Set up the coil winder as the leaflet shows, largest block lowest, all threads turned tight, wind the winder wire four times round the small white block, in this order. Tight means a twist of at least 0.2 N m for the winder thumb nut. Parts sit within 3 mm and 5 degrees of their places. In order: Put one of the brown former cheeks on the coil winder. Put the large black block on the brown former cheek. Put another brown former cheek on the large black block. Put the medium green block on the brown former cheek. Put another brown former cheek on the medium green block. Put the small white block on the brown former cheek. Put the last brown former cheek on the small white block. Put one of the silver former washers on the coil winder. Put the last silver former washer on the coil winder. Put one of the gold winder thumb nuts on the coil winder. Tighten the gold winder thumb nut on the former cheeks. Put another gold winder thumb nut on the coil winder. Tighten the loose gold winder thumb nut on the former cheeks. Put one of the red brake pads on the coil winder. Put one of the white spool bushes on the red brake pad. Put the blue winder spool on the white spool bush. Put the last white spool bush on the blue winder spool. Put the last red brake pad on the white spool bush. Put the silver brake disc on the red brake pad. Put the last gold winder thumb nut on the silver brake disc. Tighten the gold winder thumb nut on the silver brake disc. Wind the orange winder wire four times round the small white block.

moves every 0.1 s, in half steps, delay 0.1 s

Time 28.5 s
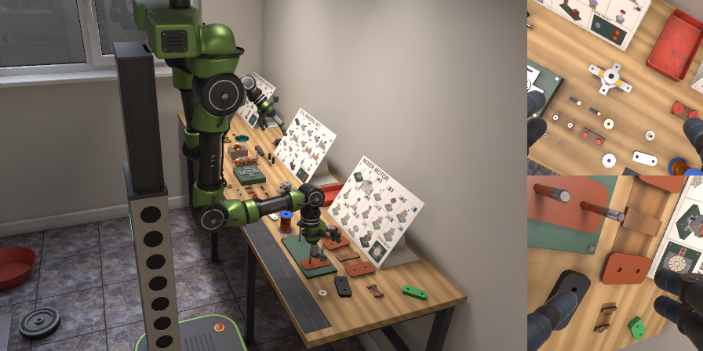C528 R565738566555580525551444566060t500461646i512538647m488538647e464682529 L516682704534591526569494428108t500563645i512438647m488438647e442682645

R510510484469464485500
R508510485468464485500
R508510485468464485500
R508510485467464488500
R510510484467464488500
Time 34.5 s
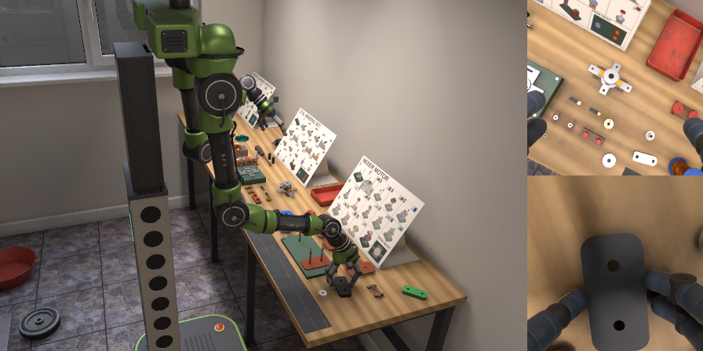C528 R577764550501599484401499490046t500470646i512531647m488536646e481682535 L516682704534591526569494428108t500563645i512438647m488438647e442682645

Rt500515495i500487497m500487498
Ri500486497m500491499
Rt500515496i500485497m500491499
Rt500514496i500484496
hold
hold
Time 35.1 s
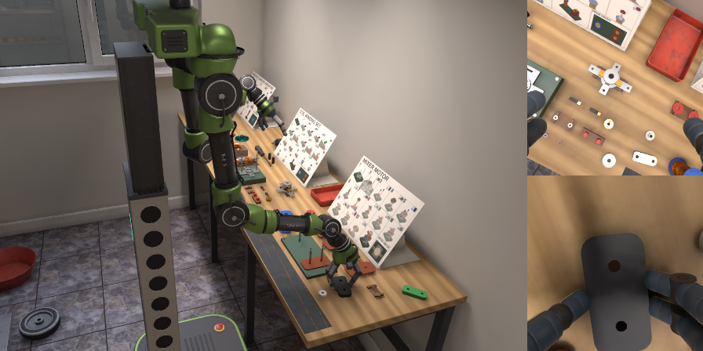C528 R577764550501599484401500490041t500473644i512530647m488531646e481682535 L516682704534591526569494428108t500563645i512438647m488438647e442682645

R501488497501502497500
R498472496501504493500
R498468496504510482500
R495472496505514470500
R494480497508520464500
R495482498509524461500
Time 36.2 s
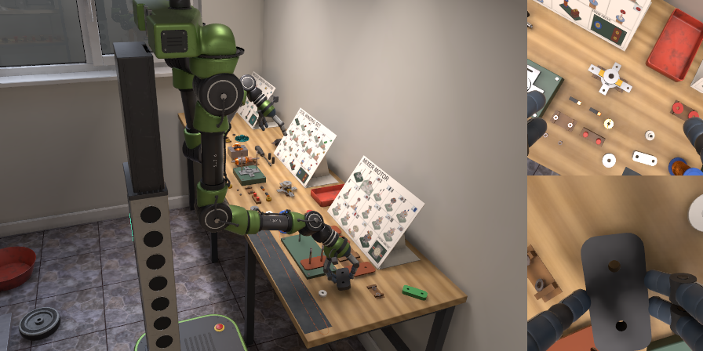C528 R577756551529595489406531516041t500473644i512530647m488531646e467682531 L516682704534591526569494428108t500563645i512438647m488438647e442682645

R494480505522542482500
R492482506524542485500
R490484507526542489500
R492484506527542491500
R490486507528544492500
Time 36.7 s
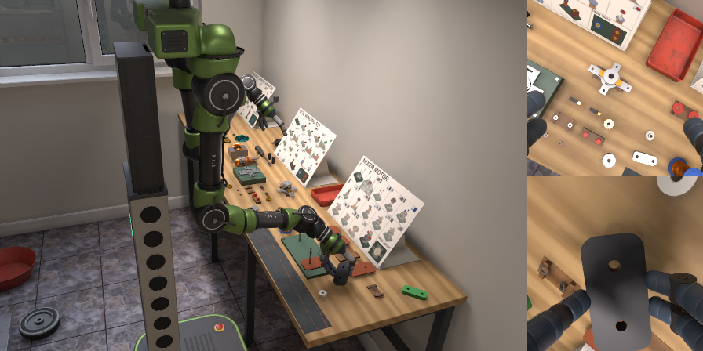C528 R575751553538592493420537547041t500473644i512530647m488531646e465682529 L516682704534591526569494428108t500563645i512438647m488438647e442682645

R490486507527542495500
R490486507528542497500
R491486509529542499500
R491488509530542500500
R490490507530542500500
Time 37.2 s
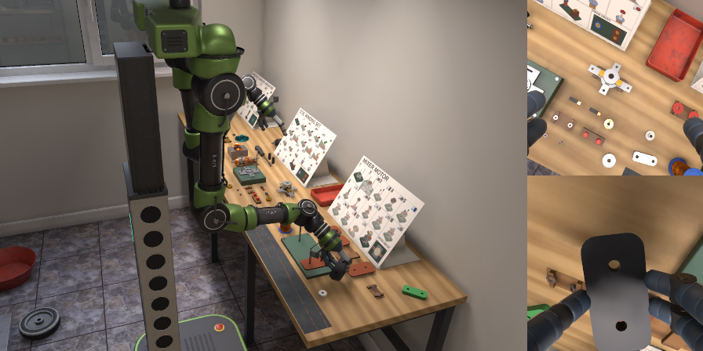C528 R574748555541591499440528575041t500473644i512530647m488531646e465682529 L516682704534591526569494428108t500563645i512438647m488438647e442682645

R490490507530540500500
R490490507530540502500
R491490509530540505500
R491490509530540505500
R491490509530540505500t500513497m500490498
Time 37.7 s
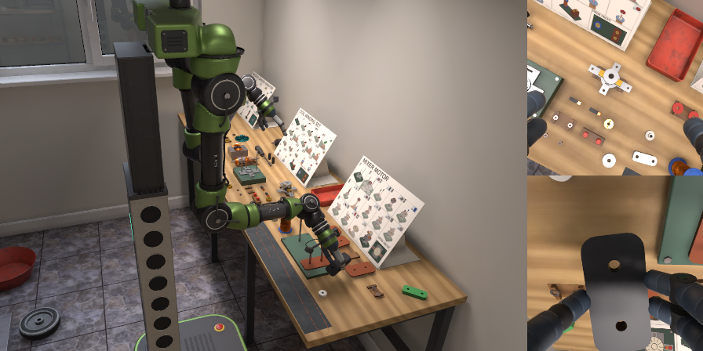C528 R572746557542591506464510593041t500473644i512530647m488531646e467682530 L516682704534591526569494428108t500563645i512438647m488438647e442682645

R489490508530540505500
R489490508531540507500
R489490510531540507500
R489492510531540508500
R489494510530540509500
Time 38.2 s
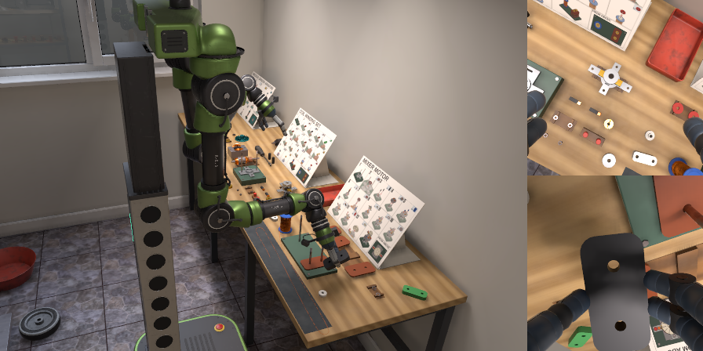C528 R570743560541590514492489599041t500472645i512530647m488531646e468682531 L516682704534591526569494428108t500563645i512438647m488438647e442682645

R491494509530540509500
R491494509528540510500
R491492509530540509500
R489492510531540511500
R489494510529540512500
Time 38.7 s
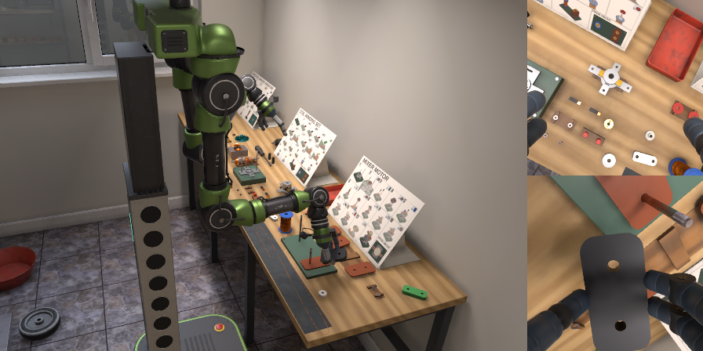C528 R568742563541589520521469593041t500472645i512530647m488531646e470682531 L516682704534591526569494428108t500563645i512438647m488438647e442682645

R489494510529540512500
R489496510527540513500
R489496508527542513500
R489496508527542513500
R489496510527542513500
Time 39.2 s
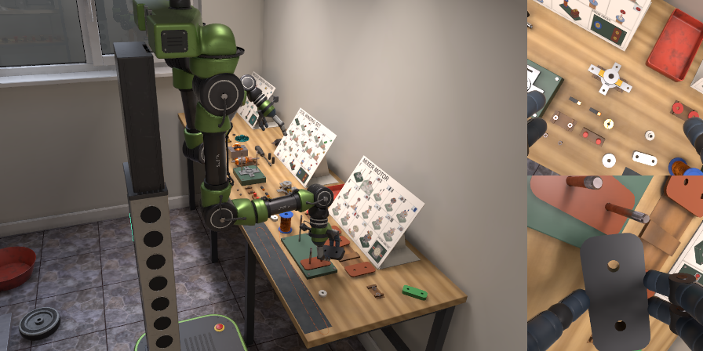C528 R566740565541587526548455575041t500472645i512530647m488531646e471683532 L516682704534591526569494428108t500563645i512438647m488438647e442682645

R489496510527540513500
R489496510525540514500
R489496510525540514500
R489496510524542515500
R489496510524542515500
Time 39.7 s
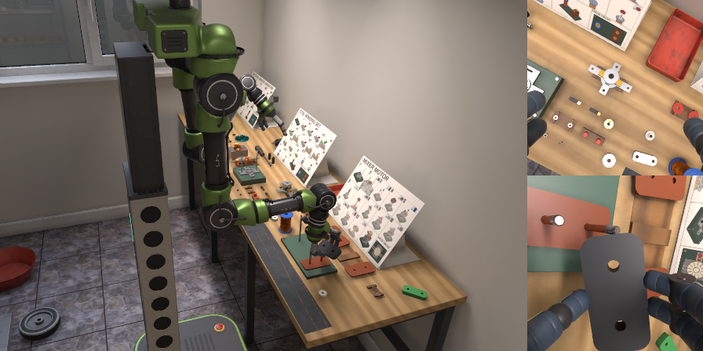C528 R564739568541586530571449549041t500472645i512530647m488531646e471683532 L516682704534591526569494428108t500563645i512438647m488438647e442682645

R489496510524542515500
R489496510524542515500
R489498510522544516500
R489498510523544517500
R489498510521544518500
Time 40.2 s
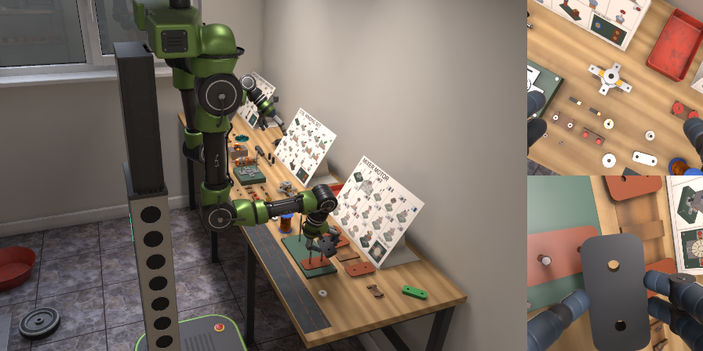C528 R562738571542585531586451517041t500472645i512530647m488531646e471683532 L516682704534591526569494428108t500563645i512438647m488438647e442682645

R489498508520542517500
R489498508518544518500
R491500509517544516500
R491500509517544516500
R491500509516544517500
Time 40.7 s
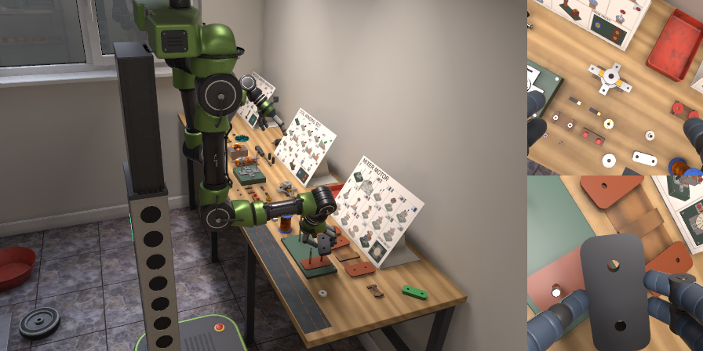C528 R560737573541586530591462483041t500472645i512530647m488531646e469682532 L516682704534591526569494428108t500563645i512438647m488438647e442682645

R491500509515544519500
R491500509515544519500
R491500509512546519500
R491500509512546519500
R491500509509546518500
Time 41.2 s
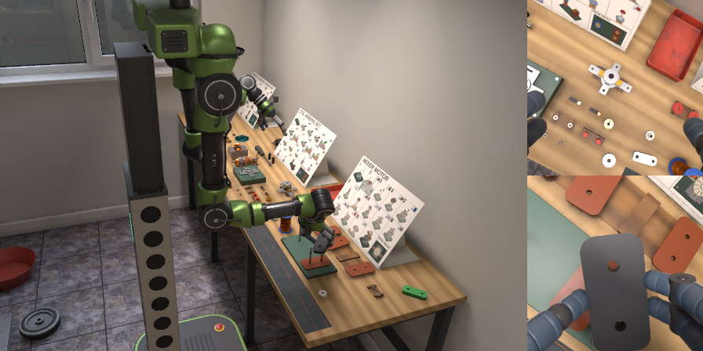C528 R558737576539589525585477452041t500472645i512530647m488531646e468682532 L516682704534591526569494428108t500563645i512438647m488438647e442682645

R491502509508546519500
R493502508506546520500
R495502507506546520500
R495502507504546520500
R494504505501544520500
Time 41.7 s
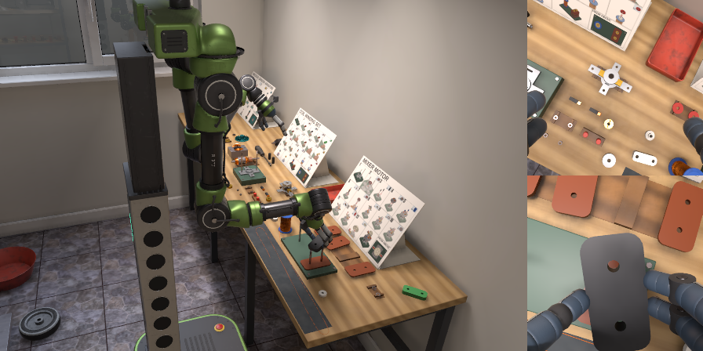C528 R556737578534592518567490426041t500472645i512530647m488531646e467682531 L516682704534591526569494428108t500563645i512438647m488438647e442682645

R496504505498544522500
R497504504494542523500
R499506503492538524500
R501508502491532523500
R500516500495522516500
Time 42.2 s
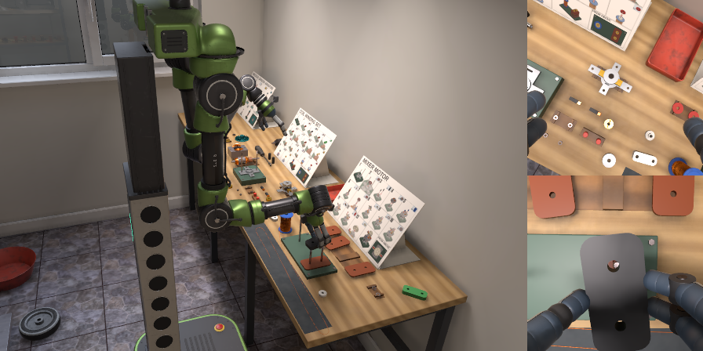C528 R555738579523597507542497409041t500472645i512530647m488531646e469682532 L516682704534591526569494428108t500563645i512438647m488438647e442682645

R501520497496512509500
R498518496
R498512496
hold
R499502498500500500500
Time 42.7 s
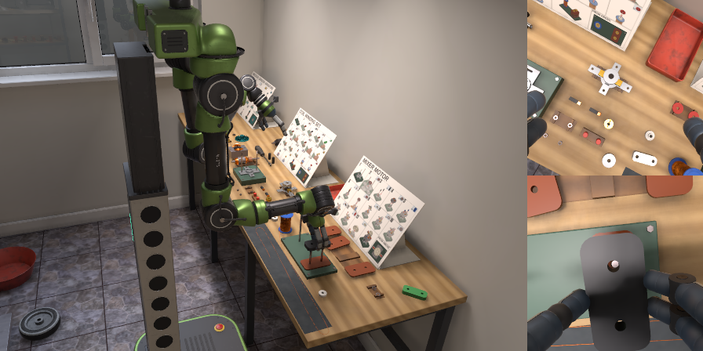C528 R555741579516599502533497406041t500472645i512530647m488531646e471683532 L516682704534591526569494428108t500563645i512438647m488438647e442682645

hold
hold
R500502496501500502500
R501504493502500504500
R501508493
R499510494
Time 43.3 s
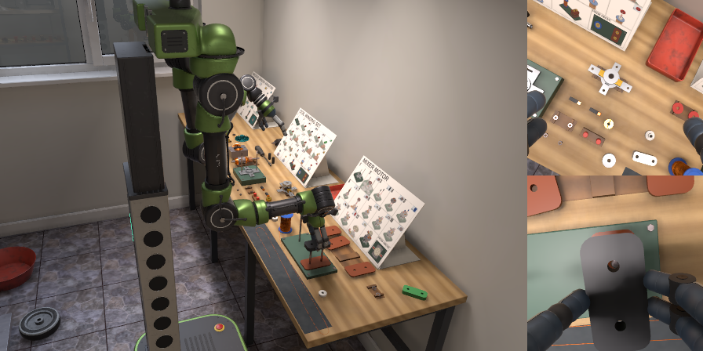C528 R555741579515599503533497406041t500472645i512530647m488531646e471683532 L516682704534591526569494428108t500563645i512438647m488438647e442682645

R500512496
R500512496
R500510496
hold
R499504498
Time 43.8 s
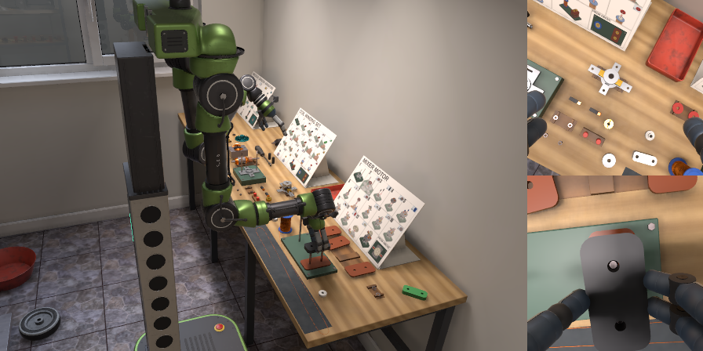C528 R555743579514599503533498406041t500472645i512530647m488531646e472683532 L516682704534591526569494428108t500563645i512438647m488438647e442682645

hold
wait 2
R500518496
R500536496
R500556496
R499566498
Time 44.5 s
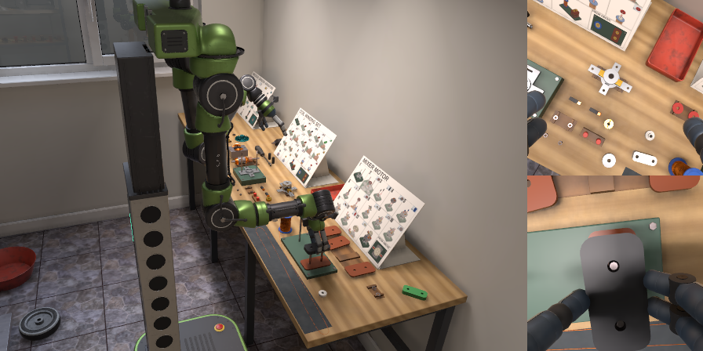C528 R555745579514599503533498406041t500472645i512530647m488531646e472683533 L516682704534591526569494428108t500563645i512438647m488438647e442682645

R499566498
R499560498t500510498i500488497m500493499
R498548496t500503499i500496499m500498499
R500534496t500499500i500501500m500501500
R500520496t500498500i500502500m500502500
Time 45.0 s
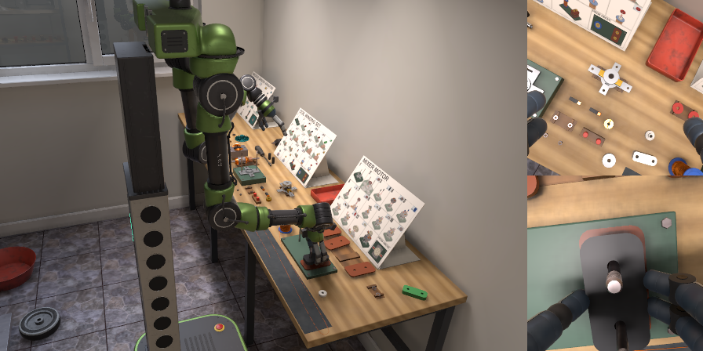C528 R555757579514599503533498406042t500472645i512530647m488531646e474683533 L516682704534591526569494428108t500563645i512438647m488438647e442682645

Rt500497500i500503500m500503500
Rt500496500i500504500m500504500
hold
Rt500496500m500501500
hold
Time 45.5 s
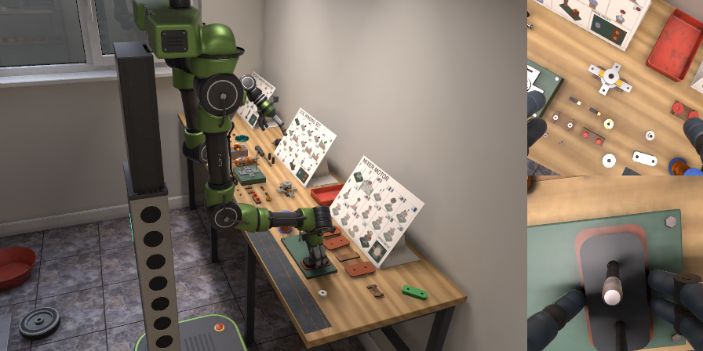C528 R555759579514599503533498406051t500467645i512535647m488535646e475683533 L516682704534591526569494428108t500563645i512438647m488438647e442682645

hold
R499502498
Rt500499500
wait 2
R500480496
R500452496t500495500i500504500m500504500
R501416497t500493500i500507500m500507500
R504396503
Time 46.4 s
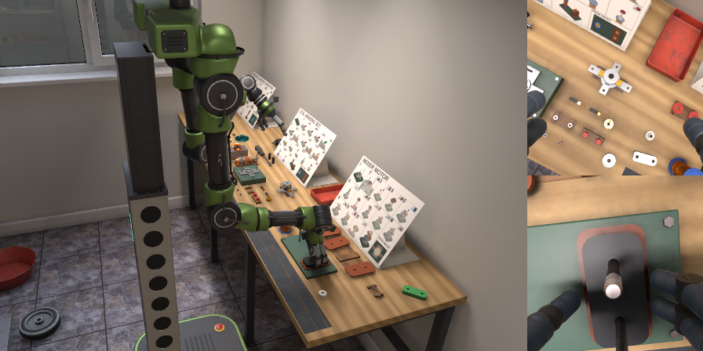C528 R555757579514599503533498406055t500463645i512536647m488535646e474683533 L516682704534591526569494428108t500563645i512438647m488438647e442682645

R523404531500496504500
R546430562501490506500
R568470591500486509500
R580506605500486509500
R583532610500486509500
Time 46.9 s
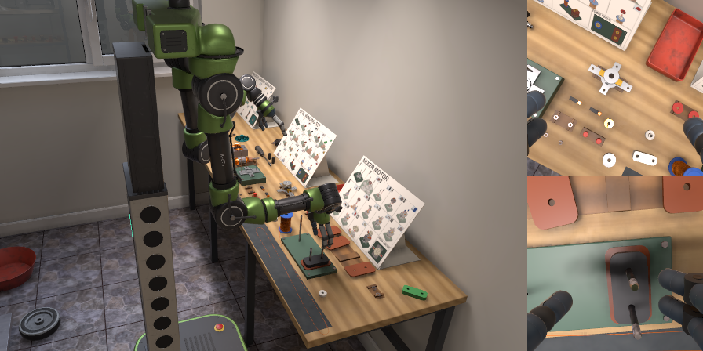C528 R561740587512599503537499407067t500458645i512542647m488541646e481682536 L516682704534590526569494428108t500563645i512438647m488438647e442682645

R579548608502488508500
R571560596502488508500
R560568584501490506500
R543566561500492504500
R528558537501494502500
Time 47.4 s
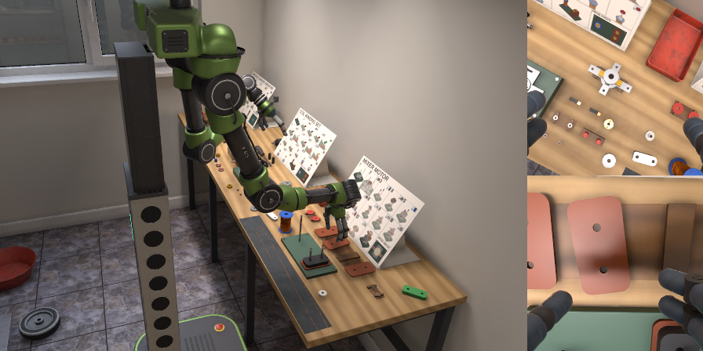C528 R577750608505600504545501411067t500457645i512542647m488542646e507674550 L516682705534591526569494428108t500563645i512438647m488438647e442682645

R513538516501496502500
hold
hold
hold
hold
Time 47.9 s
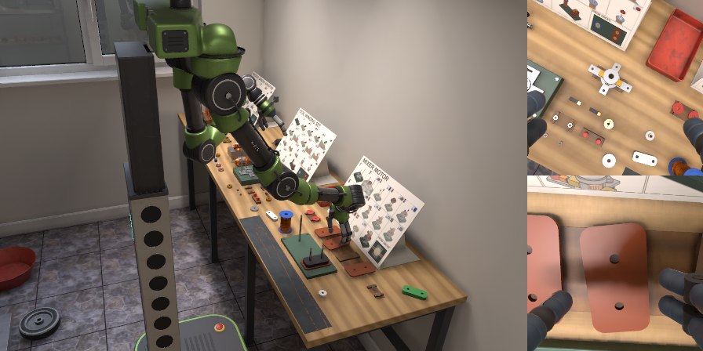C528 R580757613503600504548502412067t500457645i512542647m488542646e517668556 L516682704534591526569494428108t500563645i512438647m488438647e442682644

hold
R501518497
R501534497
R498544496
R498542496
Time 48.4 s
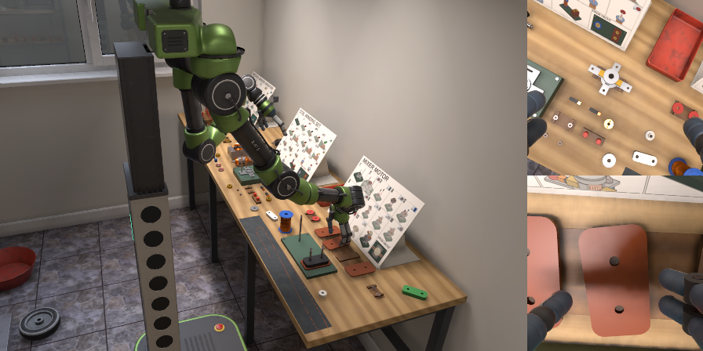C528 R581759613503600504548502412067t500457645i512542647m488542646e519667556 L516682704534591526569494428108t500563645i512438647m488438647e442682644

R498528496
hold
hold
Rt500504501i500496500m500496501
Rt500505501i500495500m500495501
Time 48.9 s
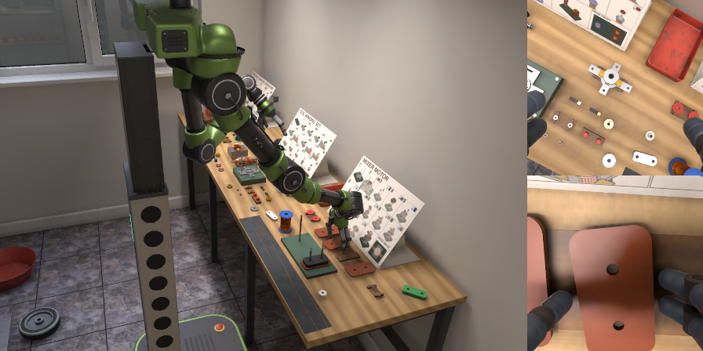C528 R581764613503600504547502412067t500457645i512542647m488541646e523664558 L516682704534590526569494428108t500563645i512438647m488438647e442682644

Rt500505500i500495500
Rt500505500i500495500m500495500
Rt500505500i500495500m500495500
Rt500505500i500495500
Rt500502500i500498500m500498500
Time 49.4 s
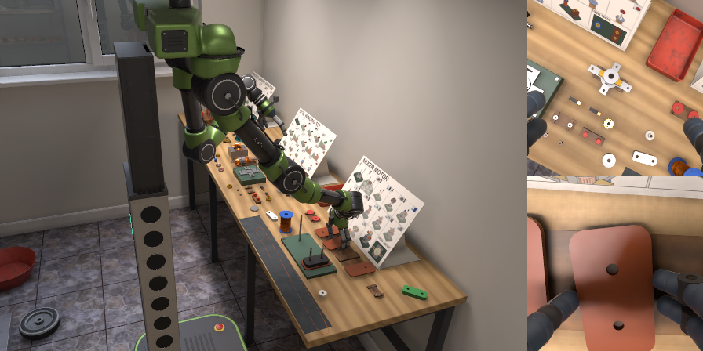C528 R581764613504600504548501412057t500464646i512536647m488540646e523664559 L516682704534591526569494428108t500563645i512438647m488438647e442682644

Rt500505499i500496499m500496500
Rt500508498i500493499m500493500
Ri500492499
Rt500508499i500490499m500492500
hold
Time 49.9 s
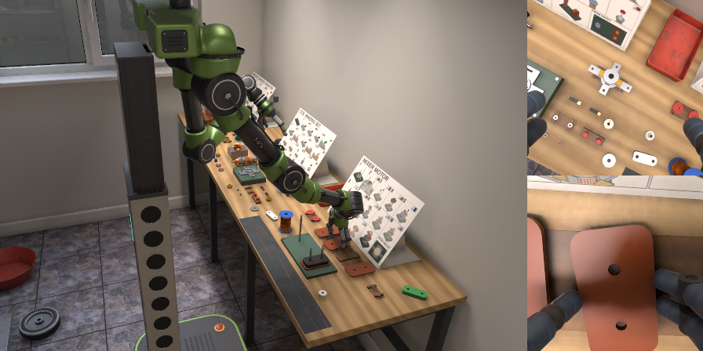C528 R581764613504600504548501412054t500466645i512537647m488538646e523664559 L516682704534590526569494428108t500563645i512438647m488438647e442682645

Ri500489499
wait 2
R496484497
R495462494
R484434479502504499500
R471418457500506500500
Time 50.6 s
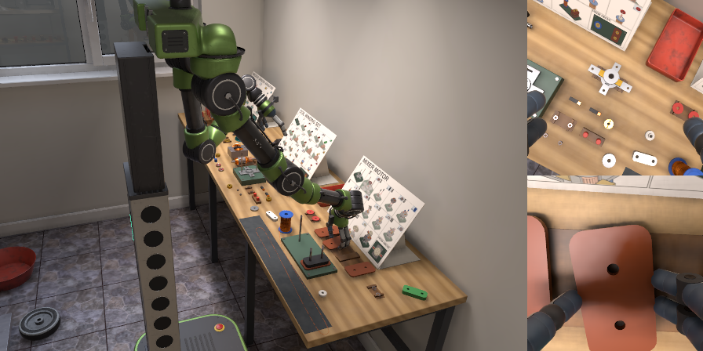C528 R580762613503600504548502412054t500465646i512536647m488537647e520666557 L516682705534591526569494428108t500563645i512438647m488438647e442682645

R451414433500510500500
R440416416500510500500
R433426406498512501500
R430434401498512501500
R427446396498512501500
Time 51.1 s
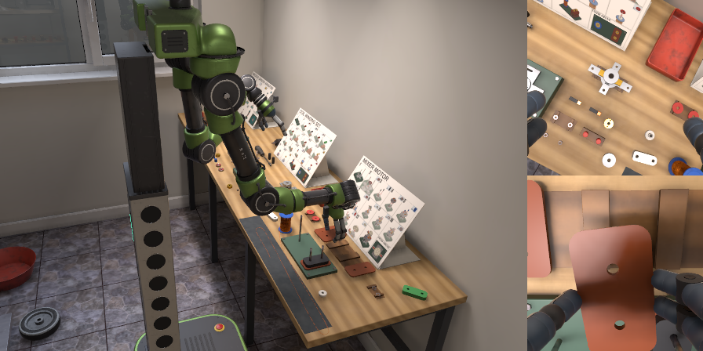C528 R572746601504600504543502410054t500465646i512536647m488537647e500678545 L516682704534591525569494428108t500563645i512438647m488438647e442682644

R427458396498512501500
R432482405498512501500
R445506421496512502500
R463526447
R481534472
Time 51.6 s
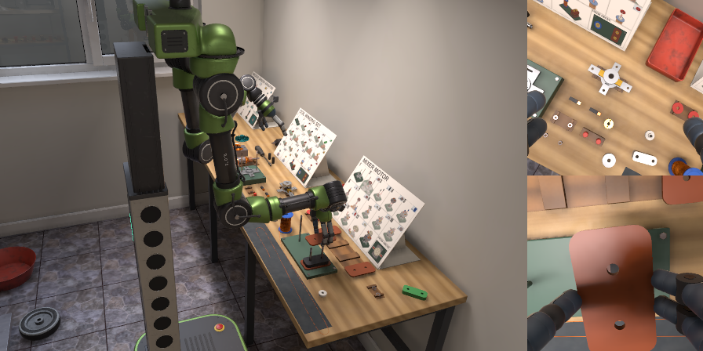C528 R558738582504600503535501406054t500465646i512536647m488537647e480682535 L516682704534590526569494428108t500563645i512438647m488438647e442682645

R493530488
hold
hold
hold
hold
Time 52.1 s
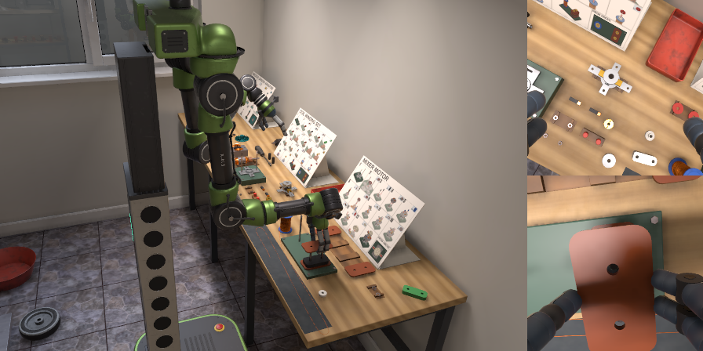C528 R556743579504600502533500406054t500465646i512536647m488537647e478682534 L516682705534591526569494428108t500563645i512438647m488438647e442682645

hold
R500506496
R500510496
R500514496
R501514497
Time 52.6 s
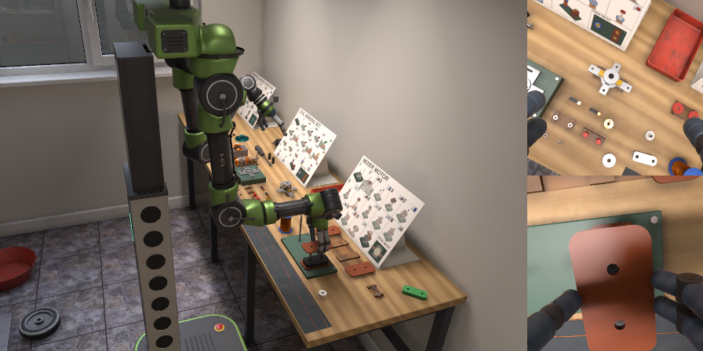C528 R556743579504600502533500406054t500465646i512536647m488537647e478682534 L516682704534591526569494428108t500563645i512438647m488438647e442682645

hold
hold
hold
hold
R498522496
R498542496
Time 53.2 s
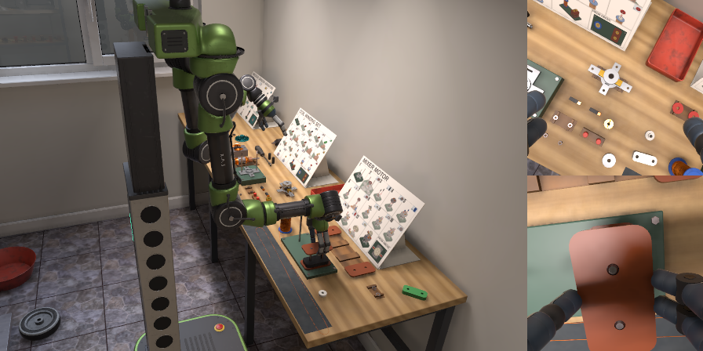C528 R556745579504600502533500406054t500465646i512536647m488537647e478682534 L516682704534591526569494428108t500563645i512438647m488438647e442682645

R498560496
R499566498t500507499i500493499m500497500
R499556498t500502500i500498500m500499500
R498542496t500499500i500501500m500501500
R498524496t500498500i500502500m500502500
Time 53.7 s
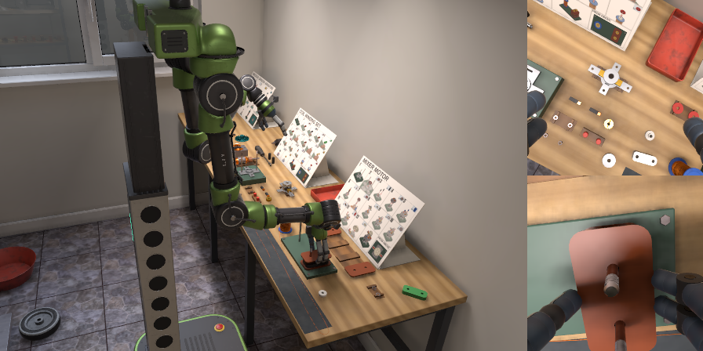C528 R556755579504600502533500406054t500465646i512536647m488537647e480682535 L516682704534591526569494428108t500563645i512438647m488438647e442682645

Rt500497500i500503500m500503500
R501506497t500496500i500504500m500505500
Rt500495500m500503500
Ri500502500m500501500
hold
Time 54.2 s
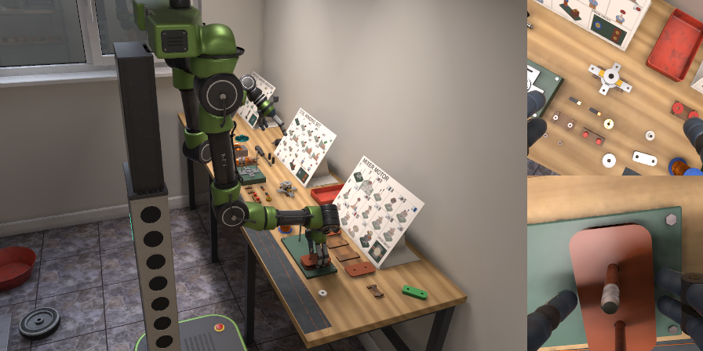C528 R556758579504600502533500406063t500461646i512540647m488541647e480682535 L516682704534590526569494428108t500563645i512438647m488438647e442682645

hold
hold
R499480498
R499456498t500504500i500496500m500496500
R501424497t500505500i500495500m500495500
R508406494500504500500m500495500
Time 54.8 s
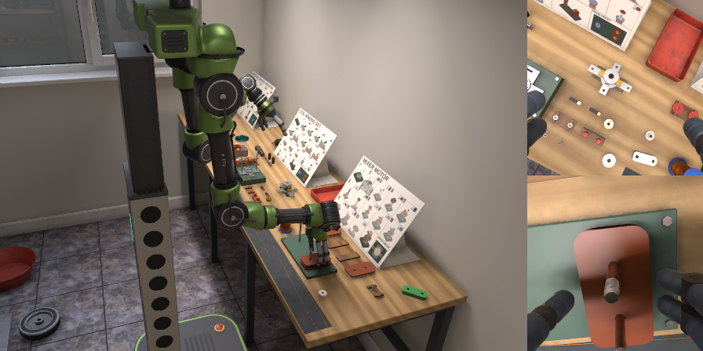C528 R556754579504600502533500406062t500460646i512539647m488540647e479682535 L516682704534591526569494428108t500563645i512438647m488438647e442682645

R537410480501516497500t500505500i500495500m500495500
R573428466501528497500t500502500i500498500m500498500
R603448455502534495500t500506499i500495499m500496499
R619462447500534496500t500502499i500498499m500498499
R625468446500532496500t500505499i500496499m500496499
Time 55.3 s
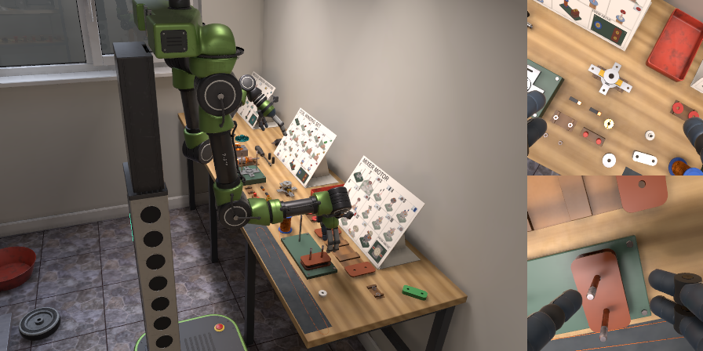C528 R567738574506600502519501402050t500466645i512533647m488534646e483682535 L516682704534590526569494428108t500563645i512438647m488438647e442682645

R627470445500532496500t500499500i500501500m500499500
R627472445500532496500m500500501
R627474445499530494500
R629476444499530494500
R629476444499530494500
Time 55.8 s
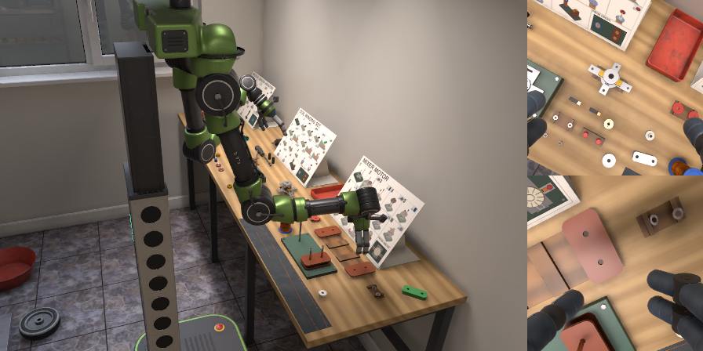C528 R593732563509600500497500400049t500467645i512533646m488533647e501678535 L516682704534591526569494428108t500563645i512438647m488438647e442682645

R629478444499530494500
R627478445499530494500
R627482445499530494500
R627482445499532494500
R623488447499532494500
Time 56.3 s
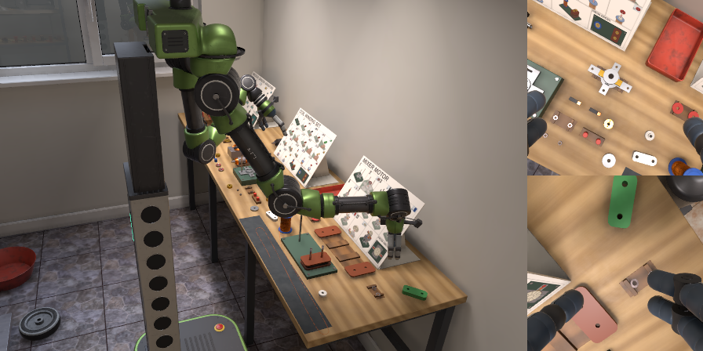C528 R619728553512599497476500403050t500466645i512533646m488533647e521669533 L516682704534591526569494428108t500563645i512438647m488438647e442682645

R613492452497532495500
R585500464497528495500
R557504475498524496500
R528508485
hold
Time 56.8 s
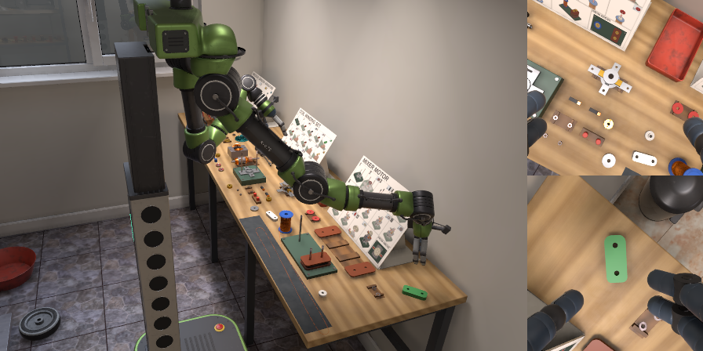C528 R638727545513599493457500410050t500466645i512533646m488533647e538656531 L516682704534591526569494428108t500563645i512438647m488438647e442682645

hold
hold
hold
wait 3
R504504498
hold
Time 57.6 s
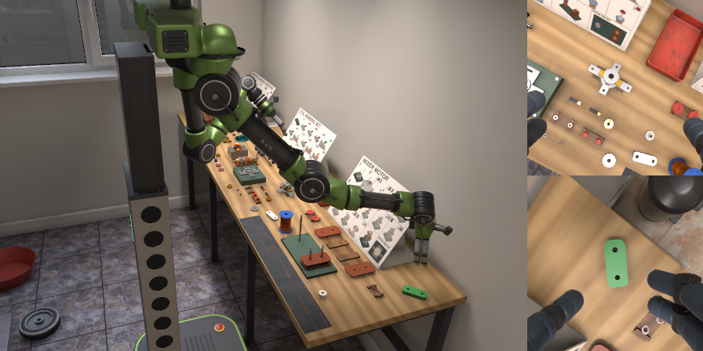C528 R639727544514599493456500410050t500466645i512533646m488533647e539655531 L516682704534591526569494428108t500563645i512438647m488438647e442682645

hold
hold
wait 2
R500510496e489518510 L498508496e505506509
R500524496e489530510 L498522496e505520509
R499542498e490548512 L500540496e505538509
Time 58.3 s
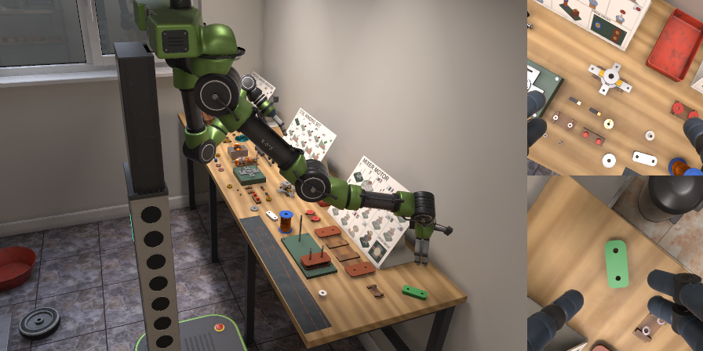C528 R639727544514599493456500410050t500466645i512533646m488533647e540655531 L516682704534590526569494428108t500563645i512438647m488438647e442682645

R501558497e492558511 L500556496e502550508
R502572499e495562512 L501570497e500556504
R501574497e497562511 L501570497e500558504
R501566497e494562510 L501564497e501556506
R501560497e492564511 L498558496e505554509
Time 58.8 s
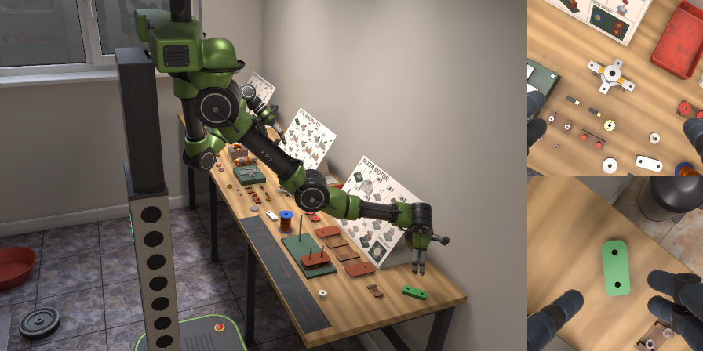C528 R639738544514599493456500410050t500466645i512533646m488533647e540664531 L516693704534591526569494428108t500563645i512438647m488438647e441692644

R501558497e492564511 L498556496e505556509
R501558497e492564511 L498556496e505556509
R501558497e492564511 L500556496e506556511
R501560497e492564511 L500556496e506556511
R501554497e491566509 L500552496e507556512
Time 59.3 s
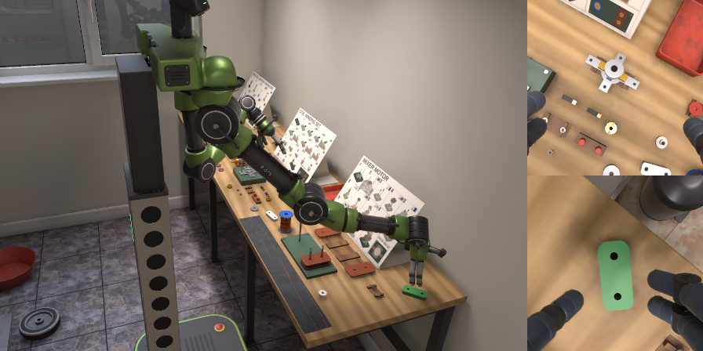C528 R639750544514599493456500410050t500466645i512533646m488533647e540675531 L516705704534590526569494428108t500563645i512438647m488438647e441703644

R501542497e489562510 L499540498e508550516
hold
hold
hold
R501504497
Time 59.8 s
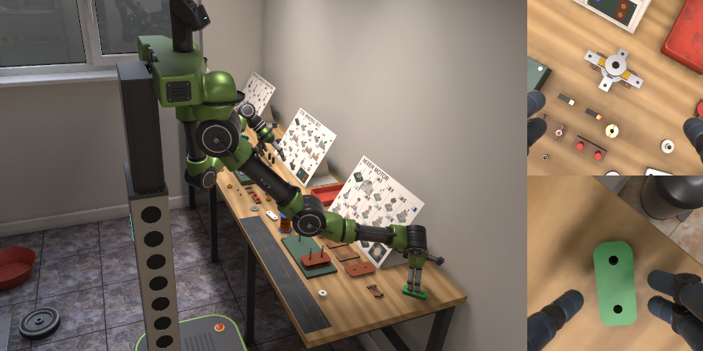C528 R639757544514599493456500410050t500466645i512533646m488533647e540685531 L516712705534590526569494428108t500563645i512438647m488438647e442712645

L500502496
hold
hold
R502514499
R502530499
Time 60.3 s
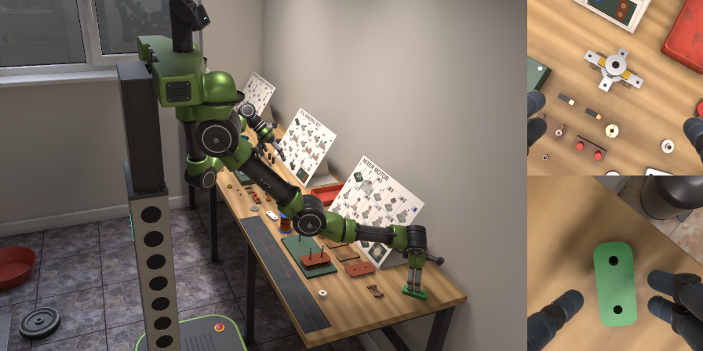C528 R639757544514599493456500410050t500466645i512533646m488533647e540685531 L516712704534591526569494428108t500563645i512438647m488438647e442712645

R502542499
R501546497
R503536496501500497500
R503524496
hold
